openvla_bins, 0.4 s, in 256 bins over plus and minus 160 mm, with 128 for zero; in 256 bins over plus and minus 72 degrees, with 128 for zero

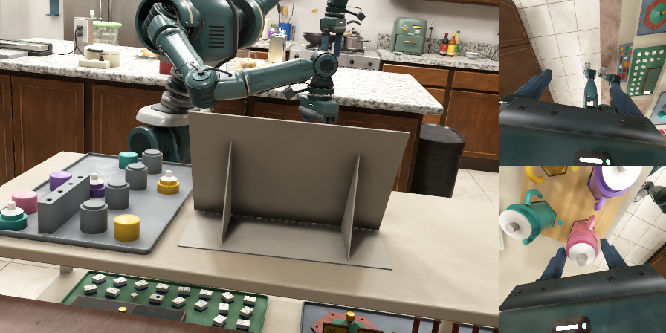R 166 -56 1485, -8 95 29, -47 -29 83, 64. L 272 -378 1935, -8 95 29, -47 22 -86, 110. Base. Camera 494, 8 -95 -29

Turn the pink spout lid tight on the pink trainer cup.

127 130 128 132 82 114 149 128 128 128 128 128 128 255 128 128 128
